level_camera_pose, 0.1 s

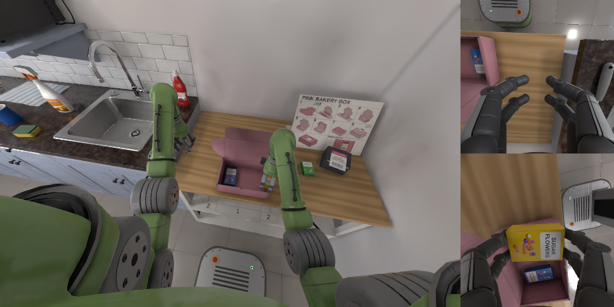R 173 628 333, 1 100 -1, -35 0 -94, 80, tips 19 -50 147, 18 46 146, -18 47 147, -18 -49 147. L -210 533 441, 0 100 0, -99 0 17, 26, tips 18 21 147, 18 -21 147, -18 -21 147, -18 21 147. Base. Camera 1539, 0 80 60, 100 0 0
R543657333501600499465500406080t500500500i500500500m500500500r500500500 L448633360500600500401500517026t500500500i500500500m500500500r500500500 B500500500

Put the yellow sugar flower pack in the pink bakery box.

R536657337500600500479500402065t500505500i500487499m500489500r500516499 Li500499500
